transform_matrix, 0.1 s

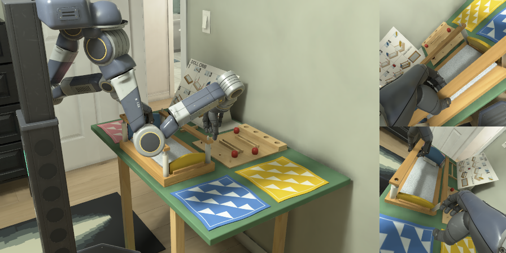R 423 -229 211, 0 0 -100, 17 99 0, 46, tips 15 16 124, 21 77 126, 4 77 125, -13 77 121, -28 80 109. L 264 33 157, -2 0 -100, -100 3 2, 21, tips 15 -27 124, 21 -64 125, 4 -63 125, -13 -60 122, -28 -60 109. Base. Camera -229 -1321 783, 42 82 -40, 89 -46 0
right matrix: -0.985 0.171 -0.005 0.423 0.171 0.985 0.003 -0.229 0.005 0.002 -1.000 0.211; gripper: 0.046; thumb: 0.015 0.016 0.124; index: 0.021 0.077 0.126; middle: 0.004 0.077 0.125; ring: -0.013 0.077 0.121; little: -0.028 0.080 0.109
left matrix: -0.025 -0.999 -0.022 0.264 -1.000 0.025 0.003 0.033 -0.002 0.022 -1.000 0.157; gripper: 0.021; thumb: 0.015 -0.027 0.124; index: 0.021 -0.064 0.125; middle: 0.004 -0.063 0.125; ring: -0.013 -0.060 0.122; little: -0.028 -0.060 0.109
base: 0.000 0.000 0.000

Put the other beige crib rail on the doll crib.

left matrix: -0.025 -0.999 -0.022 0.264 -1.000 0.025 0.003 0.033 -0.002 0.022 -1.000 0.154; gripper: 0.006; thumb: 0.014 -0.046 0.118; index: 0.020 -0.053 0.123; middle: 0.004 -0.060 0.124; ring: -0.013 -0.056 0.121
